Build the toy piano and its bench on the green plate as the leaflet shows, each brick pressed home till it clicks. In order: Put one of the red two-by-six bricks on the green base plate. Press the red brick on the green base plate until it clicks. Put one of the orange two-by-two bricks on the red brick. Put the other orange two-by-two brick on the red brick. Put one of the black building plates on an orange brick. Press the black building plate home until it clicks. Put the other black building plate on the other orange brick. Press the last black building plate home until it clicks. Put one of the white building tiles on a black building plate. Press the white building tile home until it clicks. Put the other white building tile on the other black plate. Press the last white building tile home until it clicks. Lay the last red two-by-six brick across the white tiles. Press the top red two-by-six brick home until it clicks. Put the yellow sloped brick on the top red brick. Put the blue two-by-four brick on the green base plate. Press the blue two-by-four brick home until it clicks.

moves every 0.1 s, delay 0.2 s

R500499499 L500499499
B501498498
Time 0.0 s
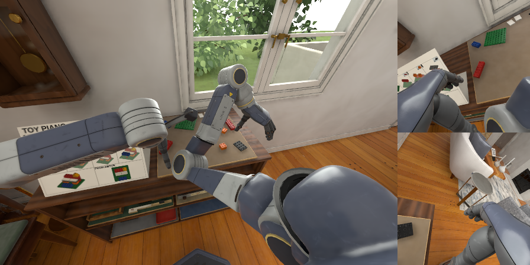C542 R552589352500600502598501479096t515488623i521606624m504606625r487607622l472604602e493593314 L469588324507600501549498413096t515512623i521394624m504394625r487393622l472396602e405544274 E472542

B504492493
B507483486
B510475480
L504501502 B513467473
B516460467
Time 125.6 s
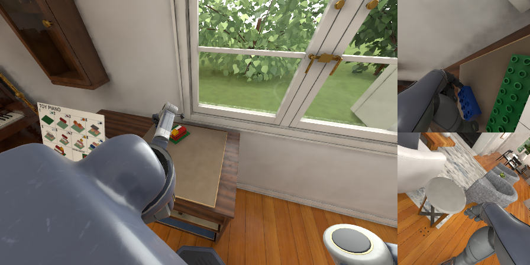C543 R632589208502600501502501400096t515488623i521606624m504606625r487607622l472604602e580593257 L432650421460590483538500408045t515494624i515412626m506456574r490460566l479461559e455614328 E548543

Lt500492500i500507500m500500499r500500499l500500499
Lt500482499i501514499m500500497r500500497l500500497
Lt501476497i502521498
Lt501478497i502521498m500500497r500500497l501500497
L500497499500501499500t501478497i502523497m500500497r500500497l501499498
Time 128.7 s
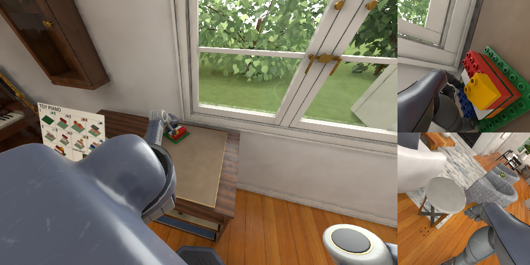C543 R632589208502600501502501400096t515488623i521606624m504606625r487607622l472604602e580593257 L453647418467590528434499425038t515489625i515416625m506455563r490458556l478459551e448623312 E548543

L501500502
L499500502t501477496r500499500
L497500500
L498500499
L500500498
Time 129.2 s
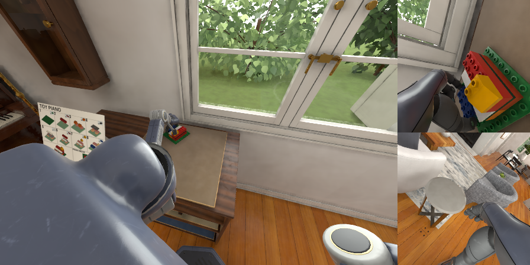C543 R632589208502600501502501400096t515488623i521606624m504606625r487607622l472604602e580593257 L454647419467590528434499425038t515489624i515416625m506455563r490457556l478459551e448622313 E548543

L500502498
L500504498499500500500
L500506498
L499507498
hold
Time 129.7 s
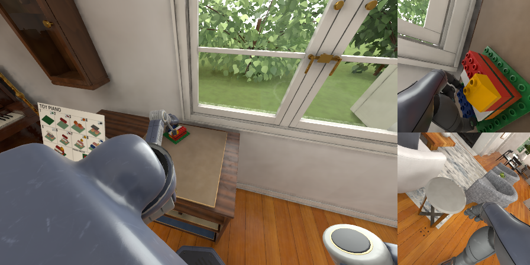C543 R632589208502600501502501400096t515488623i521606624m504606625r487607622l472604602e580593257 L454648419467590528434499425038t514488624i514416625m506455563r490457556l478459551e448623313 E548543

hold
L499503499
L500500499
L500500499500500500500
hold
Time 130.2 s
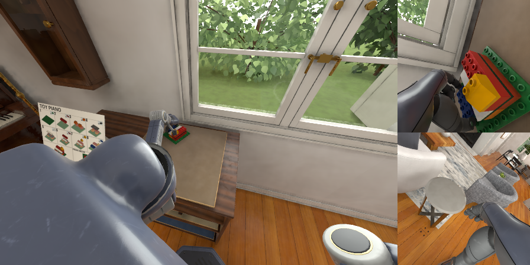C543 R632589208502600501502501400096t515488623i521606624m504606625r487607622l472604602e580593257 L453648418467590528434499425038t513488624i514415625m506455563r490457556l478459551e448623313 E548543

hold
L500500499t501484499i502517499
L500499499t501495500i501506500
Lt500501500i500499500
L500497499t500502500i500498500
L500488499499500499500t500503500i500497500
L501480502498500497500t500504500i500496500e492489512
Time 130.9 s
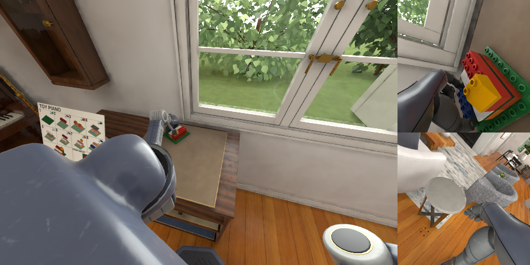C543 R632589208502600501502501400096t515488623i521606624m504606625r487607622l472604602e580593257 L454648418467590528434499425040t514490624i514414625m506455563r490457556l478459551e449623313 E548543

L505482509493500491500t500510500i500492500m500501505r500502503l500501501
L509490515487500485500t501508500i501495500m500501506r500501503l501502505
L511495518485500483500m500500506r500502507l500501504
L511499518486500484500m500500506r500501505l500501503
L509502513489500487500m500500505r500500504l500500502
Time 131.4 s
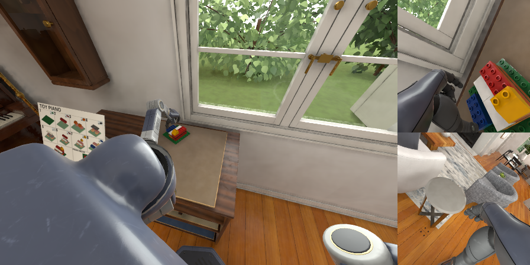C543 R632589208502600501502501400096t515488623i521606624m504606625r487607622l472604602e580593257 L457642423482597514434499425053t514499624i515406625m506456568r490458559l479460554e446615322 E548543

L506504507493500491500r500500502
L502505502497500495500m500500502r500500502l501500502
L500506500
L500509498501500499500r500500501l500500502
L501512497l500500502
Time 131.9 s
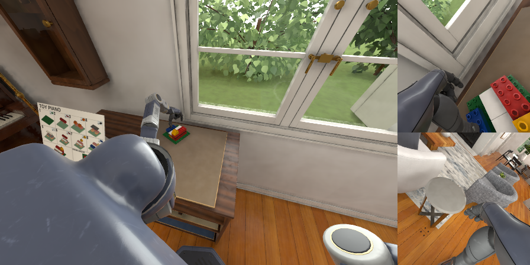C543 R632589208502600501502501400096t515488623i521606624m504606625r487607622l472604602e580593257 L461644428500600499434500425053t515500624i515406625m506456574r490459565l479461557e448602335 E548543

L500517497500500498500
L500521497500500497500
L500524496500500497500t502497501
L500528495500500496500
L500529494500499496500t504495501
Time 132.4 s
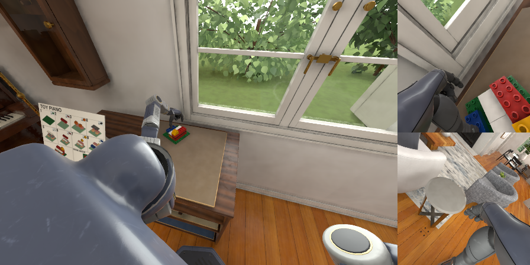C543 R632590209502600501502501400096t515488623i521606624m504606625r487607622l472604602e580593258 L462645430502600500434501425057t513503624i515406625m506456574r490459565l479461560e449602337 E548543

L499530494t505493501
L497529495t507492502
L495527496501501496500t508491502
L496521496502501497500t508491502
L497513495502500498500t507490502
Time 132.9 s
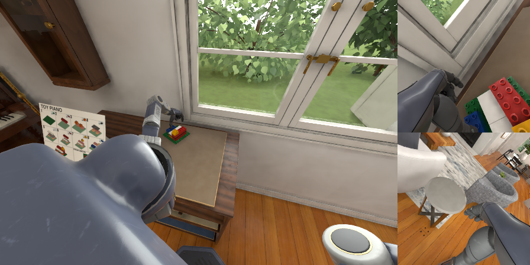C543 R632590209502600501502501400096t515488623i521606624m504606625r487607622l472604602e580593259 L462646430501600499435500424057t512503623i515406625m506456574r490459565l479461560e449601338 E548543

L497505496502500499500
L497498497502500499500t507492501
L499493498
L500490498t503496500
L500492498t498502500
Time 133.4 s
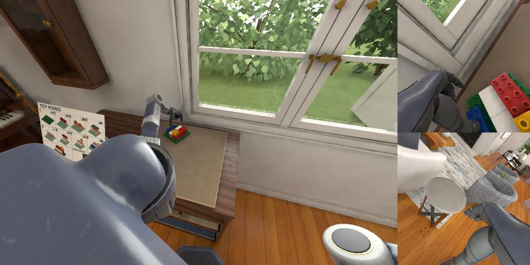C543 R632589208502600501502501400096t515488623i521606624m504606625r487607622l472604602e580593257 L461645428499600498434498425049t519495625i515406625m506456574r490459565l479461560e449601335 E548543

L500496498t496505499
Lt496506499
Lt497504499
L500497499t498505500i500497500
L500484498t499506500i500495500
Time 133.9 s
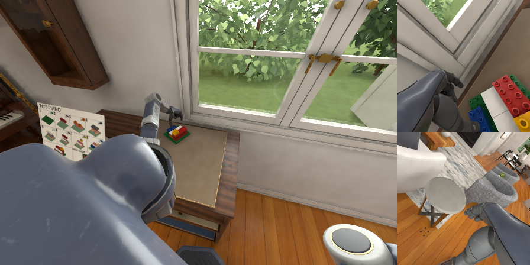C543 R632589208502600501502501400096t515488623i521606624m504606625r487607622l472604602e580593257 L461643428500600500434500425052t516498624i515406625m506456574r490459565l479461560e448602335 E548543

L500468497501499501500i500496500
L500454492503498501500e491497498
L501446487505496500500e489501494
L502446478508493500500e490511487
L502452471512490500500
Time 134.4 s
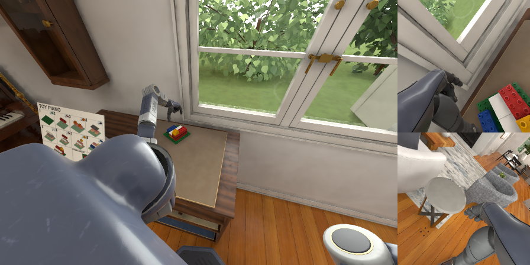C543 R632589208502600501502501400096t515488623i521606624m504606625r487607622l472604602e580593257 L461627426499600503436502423061t515505624i515402625m506456574r490459566l479461560e446601334 E548543

L503465465515488499500
L503477460517487498500
L503487459518487497500
L503495460517487497500
L502501467514489497500
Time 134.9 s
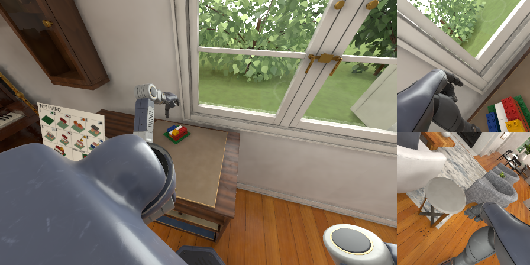C543 R632589208502600501502501400096t515488623i521606624m504606625r487607622l472604602e580593257 L463607410497595530454526415061t515505624i515402625m506456574r490459566l479461560e444615321 E548543

L502503477510493497500
L501503488505497498500
L500501496501499500500
hold
hold
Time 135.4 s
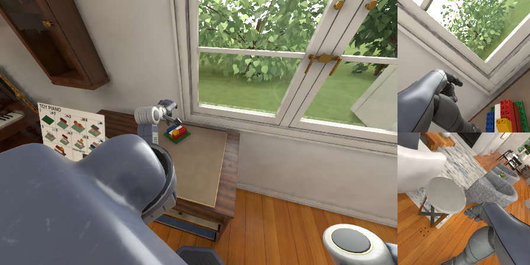C543 R632589208502600501502501400096t515488623i521606624m504606625r487607622l472604602e580593257 L464607398496588548468544416061t515505624i515402625m506456574r490459566l479461560e453630301 E548543

hold
hold
hold
hold
hold
